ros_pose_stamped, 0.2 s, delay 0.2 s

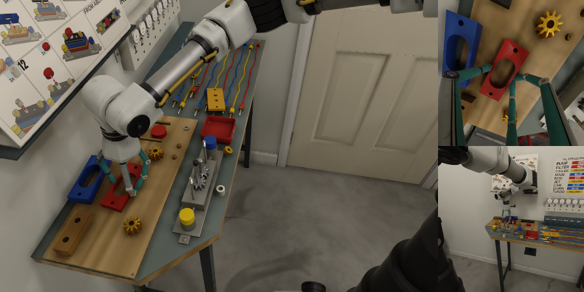R 654 -118 14, 7 -1 -100, -99 10 -7, 37, tips 0 -55 199, 5 7 200, -6 7 200. Base. Camera 314 303 663, 17 -67 -72, -98 -21 -3
pose: {position: {x: 0.6539, y: -0.1176, z: 0.0137}, orientation: {x: -0.669, y: 0.742, z: -0.027, w: 0.024}}
gripper: {position: 0.0365}
thumb: {thumb_x: 0.0000, thumb_y: -0.0552, thumb_z: 0.1992}
index: {index_x: 0.0055, index_y: 0.0074, index_z: 0.2004}
middle: {middle_x: -0.0059, middle_y: 0.0075, middle_z: 0.2004}
base: {forward: 0.0000, left: 0.0000, turn_left: 0.000}

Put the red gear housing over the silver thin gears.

pose: {position: {x: 0.6184, y: -0.1251, z: 0.0743}, orientation: {x: -0.676, y: 0.736, z: -0.032, w: 0.030}}
gripper: {position: 0.0216}
thumb: {thumb_x: 0.0000, thumb_y: -0.0242, thumb_z: 0.1960}
index: {index_x: 0.0009, index_y: -0.0147, index_z: 0.1943}
middle: {middle_x: -0.0034, middle_y: -0.0134, middle_z: 0.1952}
base: {forward: 0.0001, left: 0.0001, turn_left: 0.000}
